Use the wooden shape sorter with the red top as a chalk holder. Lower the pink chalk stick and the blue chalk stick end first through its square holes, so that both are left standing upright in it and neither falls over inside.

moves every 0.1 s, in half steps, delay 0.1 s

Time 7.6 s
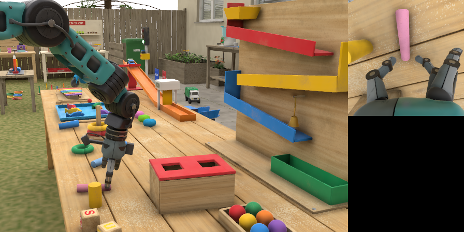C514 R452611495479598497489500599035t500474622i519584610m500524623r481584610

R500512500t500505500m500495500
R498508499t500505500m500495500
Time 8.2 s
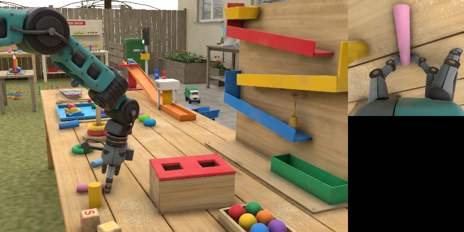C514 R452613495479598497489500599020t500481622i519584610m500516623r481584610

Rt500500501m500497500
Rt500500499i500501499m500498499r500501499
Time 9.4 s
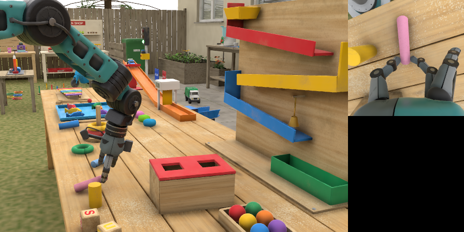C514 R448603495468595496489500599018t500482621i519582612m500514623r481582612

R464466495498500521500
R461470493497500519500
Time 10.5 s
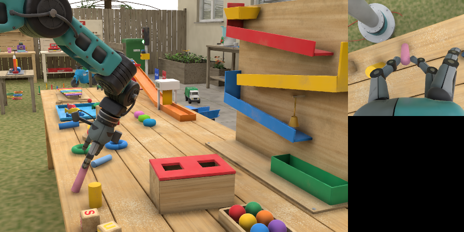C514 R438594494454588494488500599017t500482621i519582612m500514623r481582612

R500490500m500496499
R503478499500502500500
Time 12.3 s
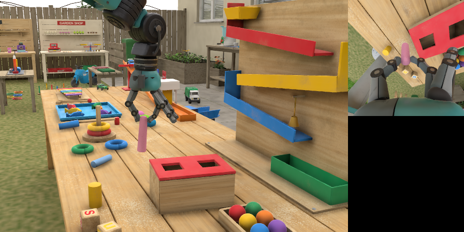C514 R484560483498600503596502472016t500483621i519580614m500514623r481580614

R574506482504554488500
R564514485504536493500t500503499m500495499
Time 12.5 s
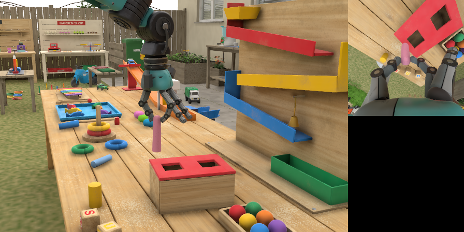C514 R492560480504600504588499452016t500483621i519580614m500514623r481580614

R542518492502518496500m500496499
R521520498501506498500
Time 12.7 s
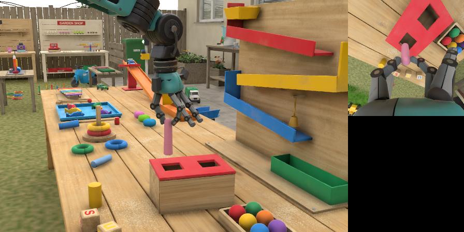C514 R497562479505600504584498445016t500483621i519580614m500514623r481580614

R507512499
hold
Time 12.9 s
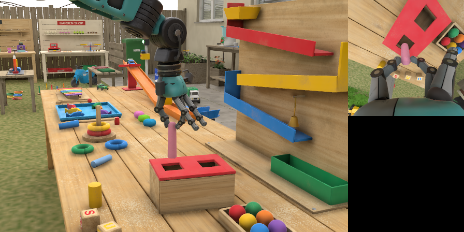C514 R498564479505600504583498445016t500483621i519580614m500514623r481580614

hold
R500500500
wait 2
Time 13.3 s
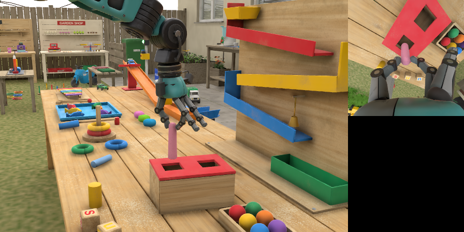C514 R498564479506600504583498445016t500483621i519580614m500514623r481580614

R501508498
R499518497498500499500t500502500i500501499r500501499
R497534496m500496499
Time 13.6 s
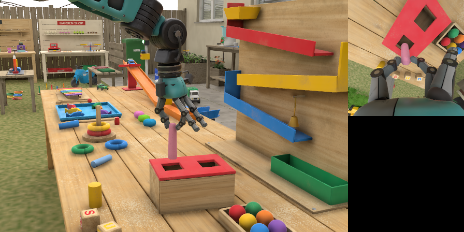C514 R498565479506600504583498445016t500483621i519580614m500514623r481580614

R496548495498500499500i500502499m500497499r500502499
R497560496t500502499
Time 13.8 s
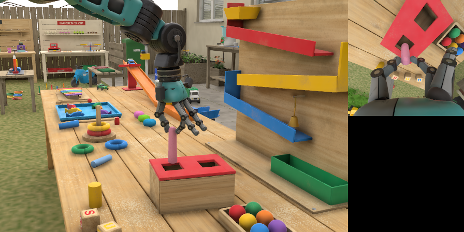C514 R498569478506600503583497445017t500483622i519579615m500514623r481579615

R498564499499500497500i500503497m500498499r500503497
R500562500
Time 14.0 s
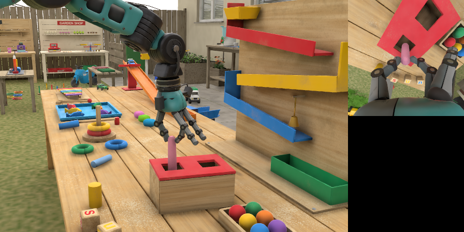C514 R498576478506600503583496445017t500483622i519580613m500514623r481580613

R500554500500500500500i500500499r500500499
R500546500t500501500i500499500r500499500
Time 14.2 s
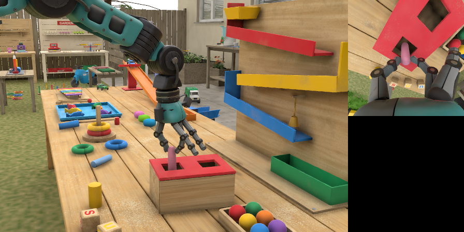C514 R498583478507600503583496445017t500483621i519581612m500515623r481581612

R500536500i500500501r500500501
R500524500
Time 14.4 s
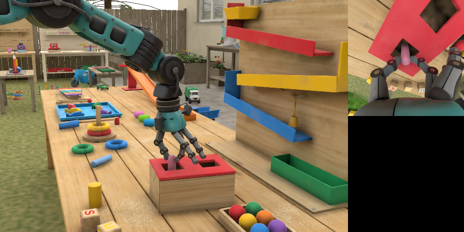C514 R498587478507600503583496445017t500483622i519580613m500515623r481580613

R500514500
hold
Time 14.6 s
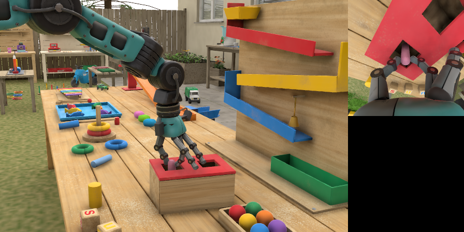C514 R498589478507600503583496445017t500482622i519582612m500514623r481582612

R500502500i500501499r500501499
hold
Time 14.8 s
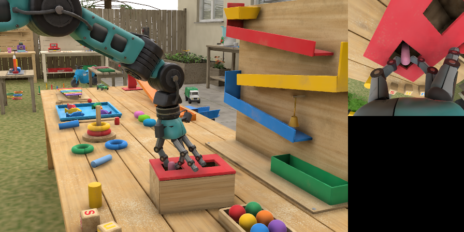C514 R498590478507600503583496445017t500482622i519581613m500514623r481581613

hold
R500502500t500501500m500499500
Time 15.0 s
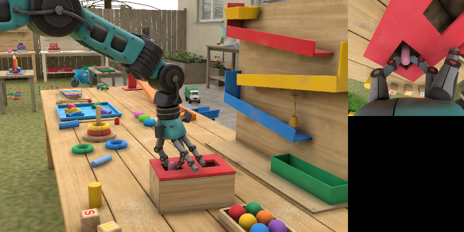C514 R498590478507600503583496445017t500482622i519582612m500514623r481582612

Rt500500499i500499501m500499500r500499501
R500502500t500499500m500501500
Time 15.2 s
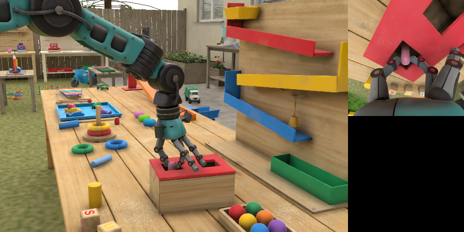C514 R498590478507600503583496445018t500482622i519582612m500515623r481582612

hold
Rt500498500m500502500
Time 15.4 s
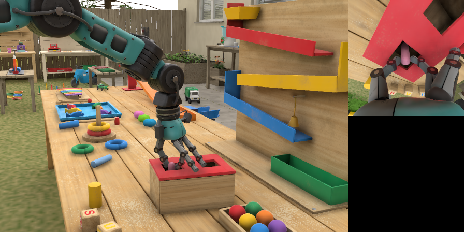C514 R498590478507600503583496445019t500482622i519582612m500515623r481582612

Rt500496500i500501499m500504500r500501499
Rt500497500i500503497m500505500r500503497
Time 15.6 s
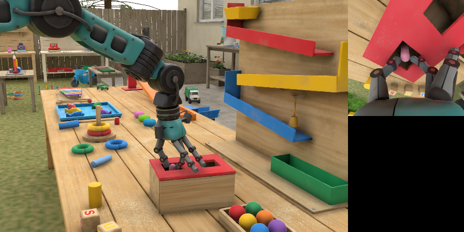C514 R498590478507600503583496445020t500481622i519581613m500516623r481581613

Ri500504497r500504497
Ri500504497m500502500r500504497
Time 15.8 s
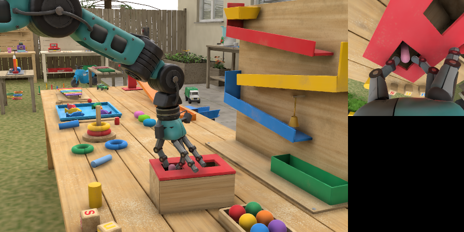C514 R498590478507600503583496445025t500479622i519582612m500519623r481582612

R499498502t500499500m500502500
R495482506t500495500i500501499m500505500r500501499
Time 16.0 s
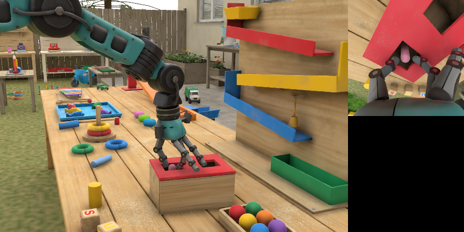C514 R498590478507600503583496445027t500479622i519585609m500520623r481585609

R486466518t500492500m500508500
R467460546504500497500t500489500i500501499m500510500r500501499
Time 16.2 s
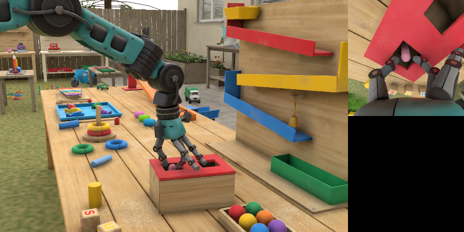C514 R497588479507600503583496445031t500477622i519585610m500522623r481585610

R447464574509498496500i500502498m500508500r500502498
R434474590513496496500
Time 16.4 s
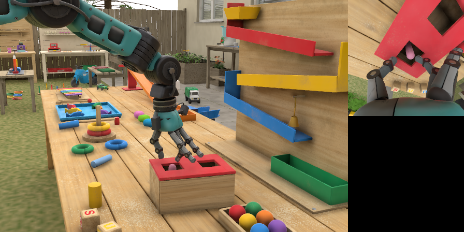C514 R493584485508600505583496445042t500471622i519584610m500528623r481584610

R429490594514496494500
R429500594514496494500
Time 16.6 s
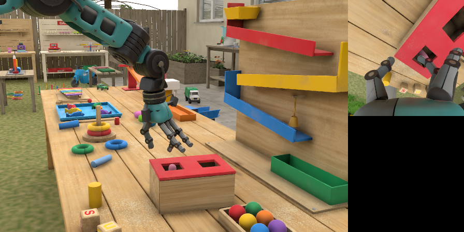C514 R486581495510599510584497446048t500468622i519584610m500531623r481584610

R429504594517496493500
R430512592520496492500
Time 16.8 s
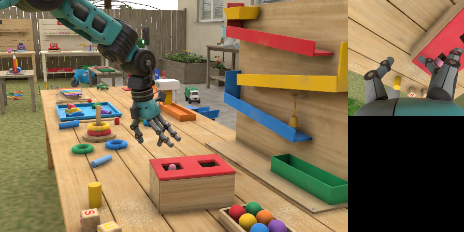C514 R478581506512598516585498447050t500467622i519584610m500531623r481584610

R430516592520496492500
R430520592520494492500
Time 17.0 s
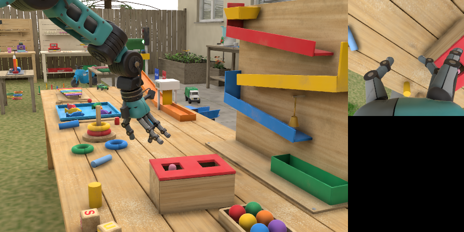C514 R471583516515596523585499448050t500467622i519584610m500531623r481584610

R430524592518494491500
R431528591518496491500
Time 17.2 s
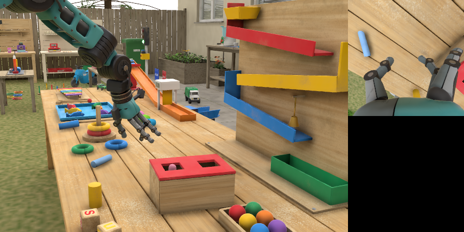C514 R463585526517594530587500450050t500467622i519584610m500531623r481584610

R432530593518496491500
R434538590518496491500
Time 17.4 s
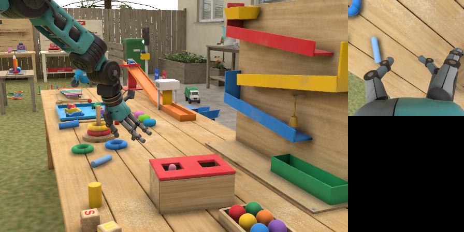C514 R456588536520591536587500451050t500467622i519584610m500531623r481584610

R436544586515496492500
R444550575513498493500
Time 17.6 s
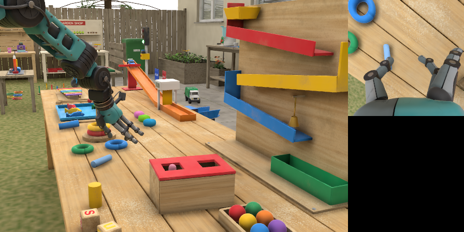C514 R449593546522588542588500452050t500467622i519584610m500531623r481584610

R457550559510498494500
R475542536
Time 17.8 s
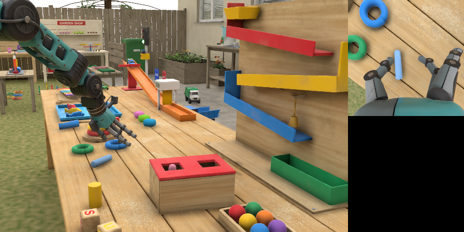C514 R444598554524586545588500453050t500467622i519584610m500531623r481584610

R486532518
R497516505502500501500
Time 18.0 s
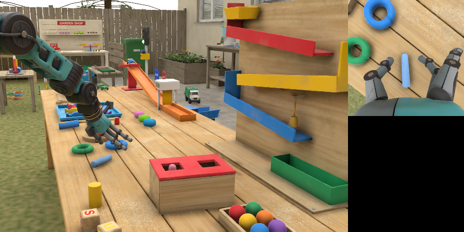C514 R442602557525585546588500453050t500467622i519584610m500531623r481584610

R499506502
hold
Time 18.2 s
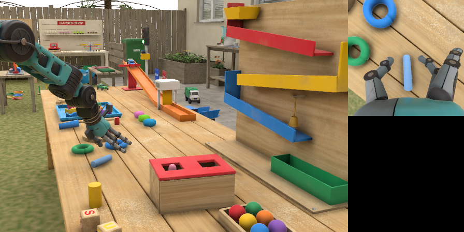C514 R441603558525585547588500453050t500467622i519584610m500531623r481584610

hold
hold
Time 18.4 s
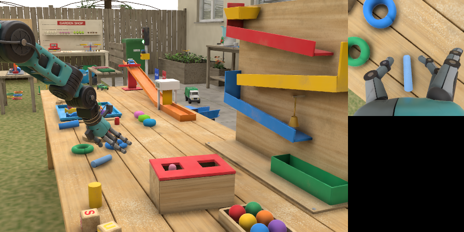C514 R441603558524585547588500453050t500467622i519584610m500531623r481584610

R501510498t500504500m500497500
R501520498t500505500m500495500
R503530499t500505500
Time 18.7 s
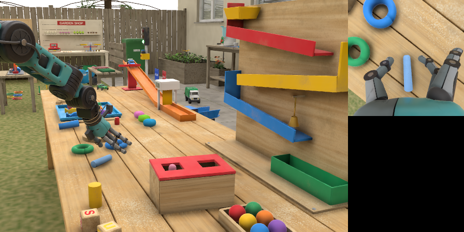C514 R441605558524585547588500453048t500468622i519584610m500530623r481584610

R503534499t500505500m500495500
R501532498t500505500m500495500
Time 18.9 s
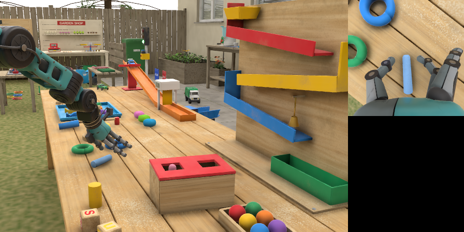C514 R442608558524585547588500453042t500471622i519584610m500527623r481584610

R500526500t500505500m500495500
R500518500t500505500m500495500
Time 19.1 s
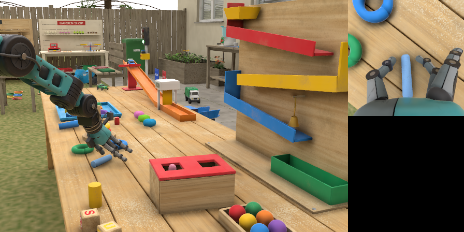C514 R442611557524585547589500453037t500473622i519584610m500525623r481584610

R500510500t500505500m500495500
R500504500t500505500m500495500
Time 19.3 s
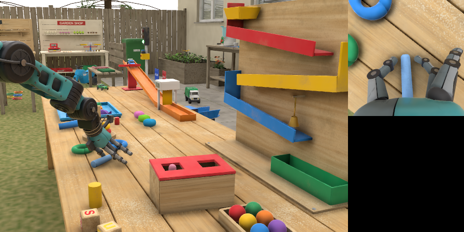C514 R442613557524585547589500453031t500476622i519584610m500522623r481584610

Rt500505500m500495500
Rt500505500m500495500
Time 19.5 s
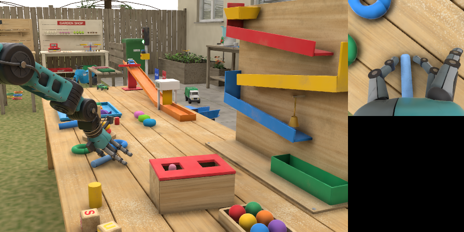C514 R442613557524585547589500453026t500479622i519585610m500519623r481585610

Rt500505500m500495500
Rt500505500m500495500
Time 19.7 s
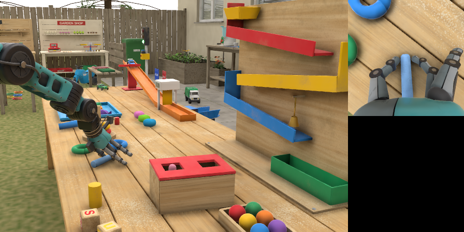C514 R442613557524585547589500453021t500481622i519585610m500516623r481585610

Rt500505500m500495500
Rt500501499i500501499m500498499r500501499
